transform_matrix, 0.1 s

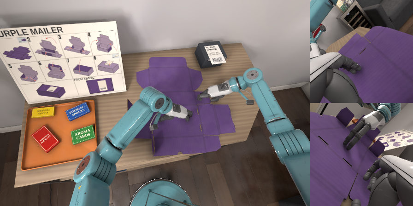R 571 -188 3, 0 20 -98, 1 98 20, 29, tips 16 16 107, 16 78 107, 6 43 74. L 480 -24 14, 2 -3 -100, 1 100 -3, 96, tips 15 13 122, 21 -105 124, 3 -111 125. Base. Camera 261 140 694, 40 -11 -91, -8 -99 8
right matrix: -1.000 0.007 0.001 0.571 0.007 0.979 0.205 -0.188 0.000 0.205 -0.979 0.003; gripper: 0.029; thumb: 0.016 0.016 0.107; index: 0.016 0.078 0.107; middle: 0.006 0.043 0.074
left matrix: -1.000 0.012 0.017 0.480 0.011 1.000 -0.027 -0.024 -0.017 -0.027 -0.999 0.014; gripper: 0.096; thumb: 0.015 0.013 0.122; index: 0.021 -0.105 0.124; middle: 0.003 -0.111 0.125
base: 0.000 0.000 0.000

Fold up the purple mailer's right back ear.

right matrix: -1.000 0.007 -0.003 0.571 0.006 0.978 0.208 -0.185 0.004 0.208 -0.978 0.006
left matrix: -1.000 0.012 0.002 0.479 0.012 1.000 0.002 -0.023 -0.002 0.002 -1.000 0.002; gripper: 0.092; thumb: 0.016 0.006 0.124; index: 0.021 -0.106 0.124; middle: 0.004 -0.106 0.127
